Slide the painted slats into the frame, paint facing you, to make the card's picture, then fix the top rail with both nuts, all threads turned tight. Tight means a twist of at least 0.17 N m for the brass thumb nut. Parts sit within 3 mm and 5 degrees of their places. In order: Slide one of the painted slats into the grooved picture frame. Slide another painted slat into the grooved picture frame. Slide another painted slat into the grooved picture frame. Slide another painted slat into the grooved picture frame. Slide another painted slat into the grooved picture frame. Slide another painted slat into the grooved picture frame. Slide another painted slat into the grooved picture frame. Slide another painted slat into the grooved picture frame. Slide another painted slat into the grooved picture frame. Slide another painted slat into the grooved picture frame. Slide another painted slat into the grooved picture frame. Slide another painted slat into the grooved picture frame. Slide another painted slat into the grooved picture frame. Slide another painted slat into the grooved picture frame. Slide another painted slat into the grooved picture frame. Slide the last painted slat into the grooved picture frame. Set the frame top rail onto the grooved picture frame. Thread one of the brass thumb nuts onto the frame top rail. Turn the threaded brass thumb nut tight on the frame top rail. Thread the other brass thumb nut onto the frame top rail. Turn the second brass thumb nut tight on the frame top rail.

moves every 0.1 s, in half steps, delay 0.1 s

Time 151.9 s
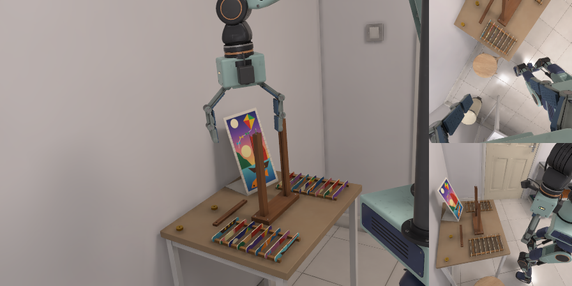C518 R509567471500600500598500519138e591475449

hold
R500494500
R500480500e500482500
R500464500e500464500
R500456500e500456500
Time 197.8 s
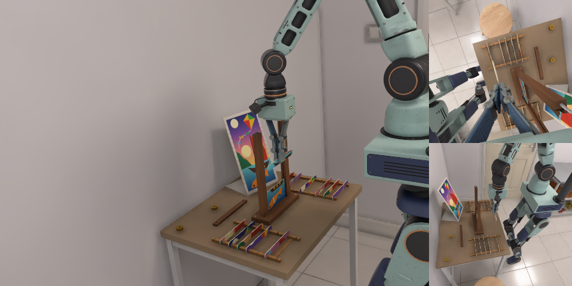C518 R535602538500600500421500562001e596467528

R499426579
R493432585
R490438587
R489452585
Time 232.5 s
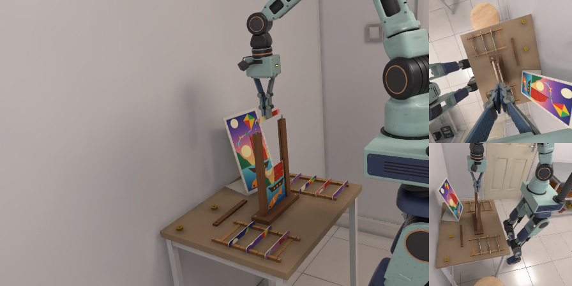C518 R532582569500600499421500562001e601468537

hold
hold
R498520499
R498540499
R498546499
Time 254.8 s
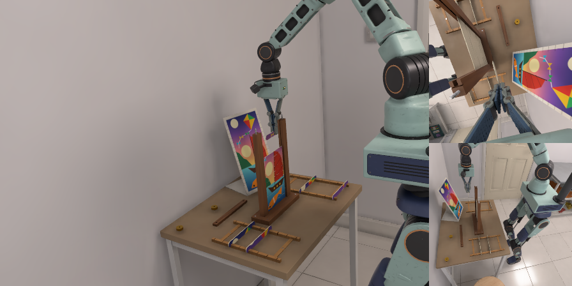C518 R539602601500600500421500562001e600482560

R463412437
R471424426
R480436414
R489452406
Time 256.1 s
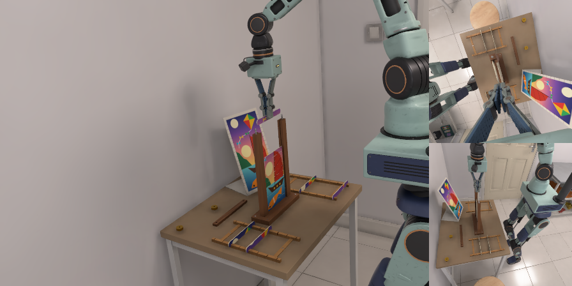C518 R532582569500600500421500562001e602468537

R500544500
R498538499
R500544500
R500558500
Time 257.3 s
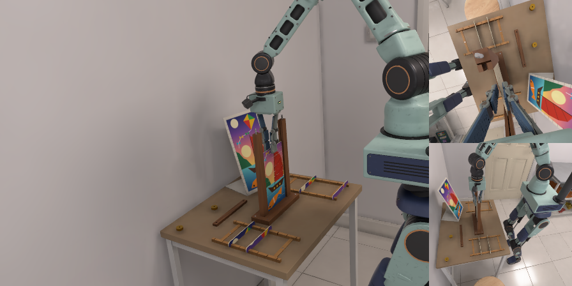C518 R532611569501600499421501562014e591478551

hold
R500500500
hold
hold
R501474498
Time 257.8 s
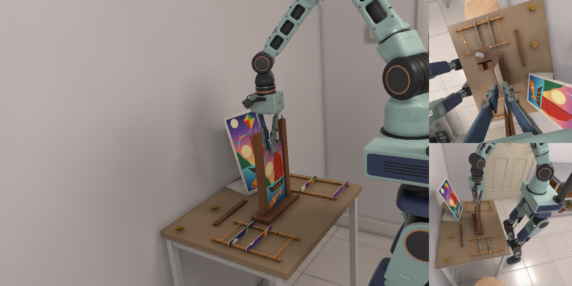C518 R532611569500600499421501562014e591478551

R506450497
R526446485
R548460473
R566478474
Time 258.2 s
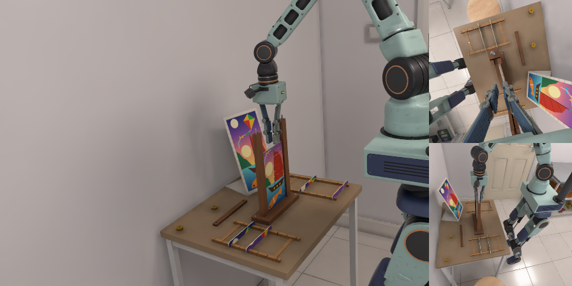C518 R536601567500600500421500562014e596473546

R577498480
R578528494
R580552511
R577566525
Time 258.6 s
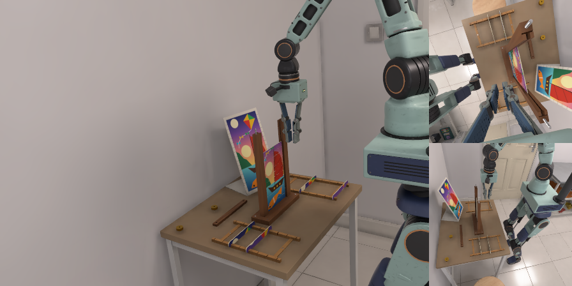C518 R555605565500600500421500562014e605468539

R573574532
R571578538
R566578542
R568578543
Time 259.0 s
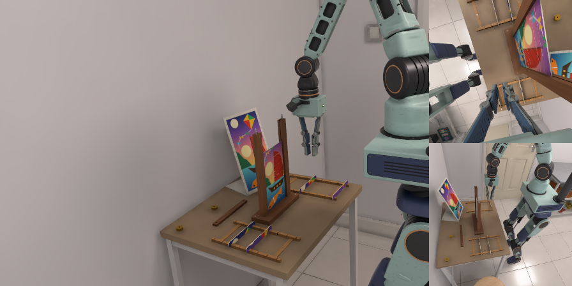C518 R568620571500600499421501562014e606472548

R568578543
R568576543
R567576540
R562580537
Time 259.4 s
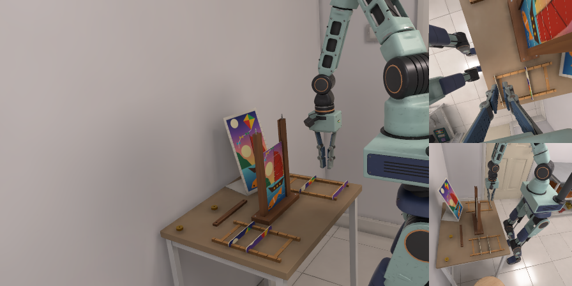C518 R583637580500600498421501562014e606482562

R557582533
R541574524
R522556514
R508530506
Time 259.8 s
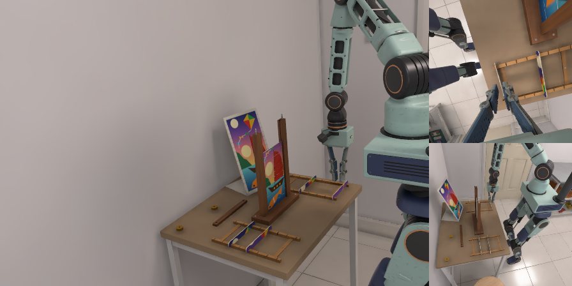C518 R593654586500600498421501562014e603495575

hold
hold
hold
R499518502
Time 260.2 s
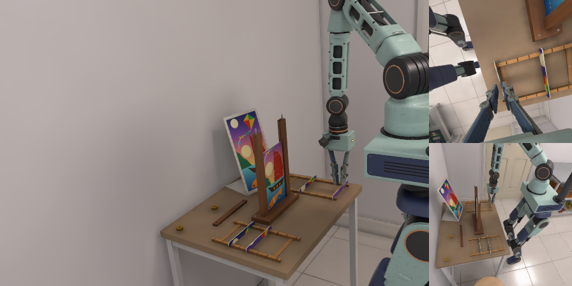C518 R594656586500600499421501562014e600499577

R499534502
R499538502
R500530500
R500516500502500501500
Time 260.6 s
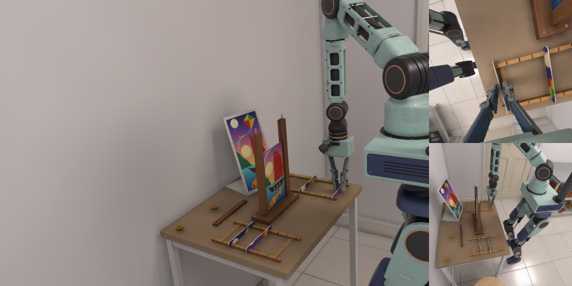C518 R594663586500600499421501562014e595505580

hold
hold
R500498500500500500486
R500500500
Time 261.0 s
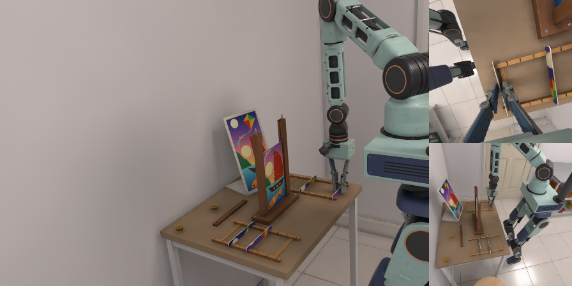C518 R594663586500600500421500562014e594506580

hold
hold
hold
hold
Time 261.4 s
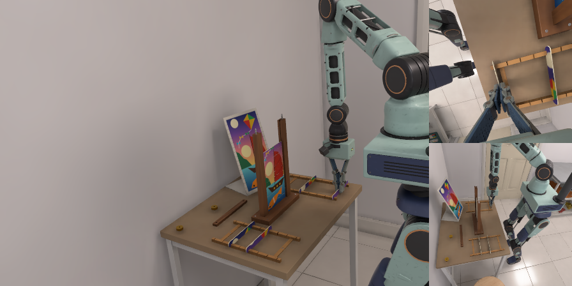C518 R594664586500600500421500562001e594506580

R500494500
R500472500
R500446500
R495420497
R488404493
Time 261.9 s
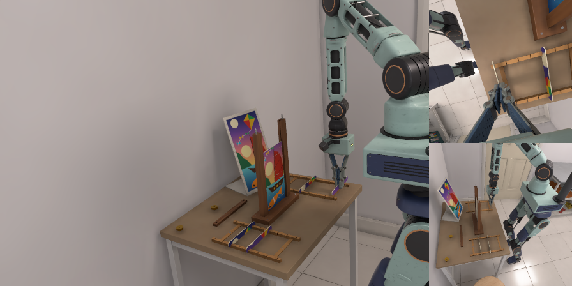C518 R594658586500600500421500562001e597500577

R474400489
R462406482
R450410480
R442414476
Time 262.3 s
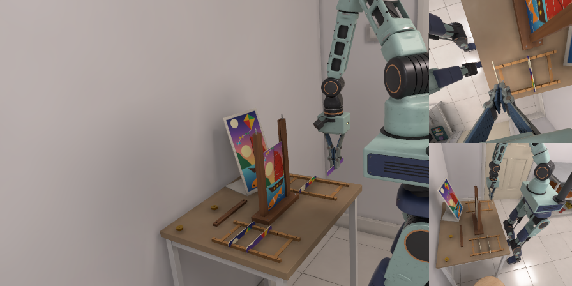C518 R587634584500600501421500562001e611480561

R439414474
R439416474
R438416476
R438416476
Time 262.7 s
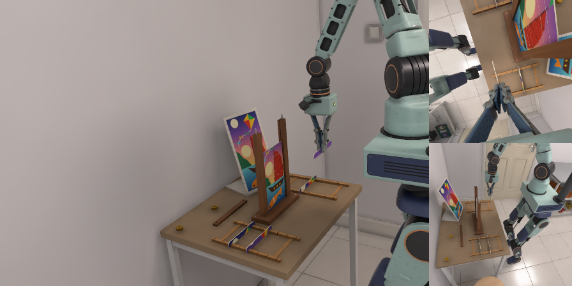C518 R576618579500600501421500562001e613473550

R435416477
R433420476
R428422478
R424426480
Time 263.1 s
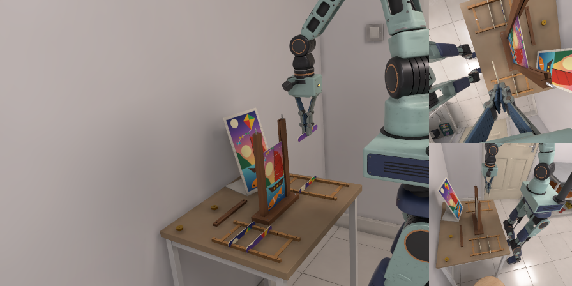C518 R561597574500600501421500562001e612466535

R416434483
R410440486
R413454490
R421468492
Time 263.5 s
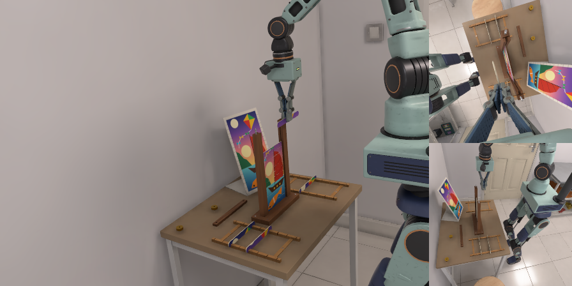C518 R546585571500600500421500562001e609466534

R442490494
R465506497
R484508500
R496504500
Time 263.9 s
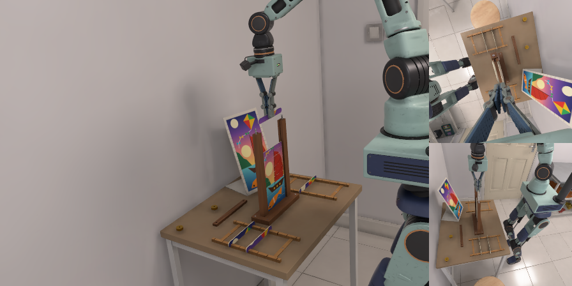C518 R533582569500600500421501562001e603469540

hold
hold
R500522500
R500544500
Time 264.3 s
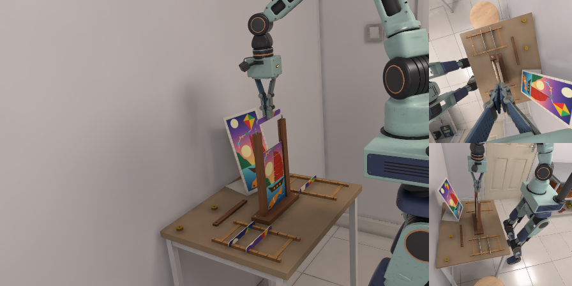C518 R532582569500600500421500562001e603469540

R500548500
R500544500
R500560500e484522534
R498576499
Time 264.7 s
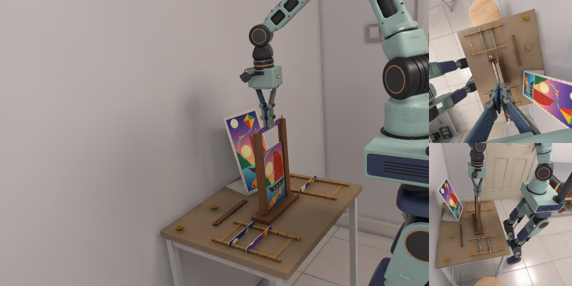C518 R532591569500600500421500562001e600472544

R498568499
R500546500500500500510
R500524500500500500508
hold
